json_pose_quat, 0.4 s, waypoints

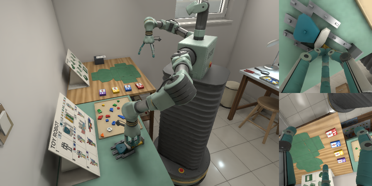R 441 -101 310, 0 0 -100, 0 100 0, 142, tips 0 -82 147, 71 41 147, -71 41 147. L 136 577 38, 0 0 -100, 60 -80 0, 0, tips 0 7 148, 7 -4 148, -7 -4 148. Base. Camera -230 1049 748, 47 -70 -54, -83 -55 -1
{"right": {"position": [0.441, -0.101, 0.310], "rotation": [0.001, -0.001, -1.000, 0.000], "gripper": 0.142, "thumb": [0.000, -0.082, 0.147], "index": [0.071, 0.041, 0.147], "middle": [-0.071, 0.041, 0.147]}, "left": {"position": [0.136, 0.577, 0.038], "rotation": [0.002, -0.949, -0.315, 0.000], "gripper": 0.000, "thumb": [0.000, 0.007, 0.148], "index": [0.007, -0.004, 0.148], "middle": [-0.007, -0.004, 0.148]}, "base": [0.000, 0.000, 0.000]}

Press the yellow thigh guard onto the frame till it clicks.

{"right": {"position": [0.441, -0.103, 0.310]}, "left": {"position": [0.136, 0.575, 0.023], "gripper": 0.009, "thumb": [0.000, -0.014, 0.135], "index": [-0.018, 0.010, 0.129], "middle": [0.018, 0.010, 0.129]}}
